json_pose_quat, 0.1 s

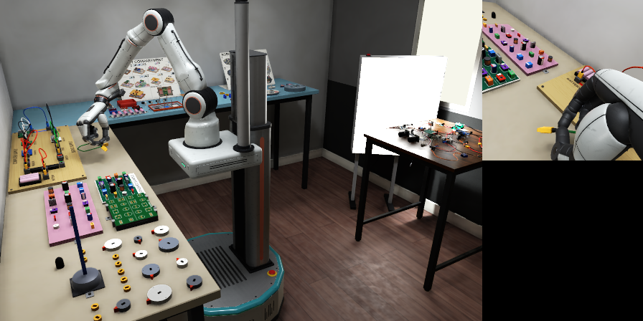R 459 -209 925, -7 30 -95, 89 45 8, 0, tips 24 57 155, 26 74 157, 9 62 97, -14 58 87, -31 56 79. Base. Camera 621 1492 1516, -41 -82 -39, -89 45 -2
{"arm": {"position": [0.459, -0.209, 0.925], "rotation": [0.110, -0.512, -0.845, -0.111], "gripper": 0.000, "thumb": [0.024, 0.057, 0.155], "index": [0.026, 0.074, 0.157], "middle": [0.009, 0.062, 0.097], "ring": [-0.014, 0.058, 0.087], "little": [-0.031, 0.056, 0.079]}, "base": [0.000, 0.000, 0.000]}

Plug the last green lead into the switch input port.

{"arm": {"position": [0.464, -0.213, 0.936], "rotation": [0.047, -0.555, -0.825, -0.099], "thumb": [0.025, 0.065, 0.151], "index": [0.028, 0.065, 0.152], "ring": [-0.014, 0.058, 0.086], "little": [-0.030, 0.057, 0.078]}}
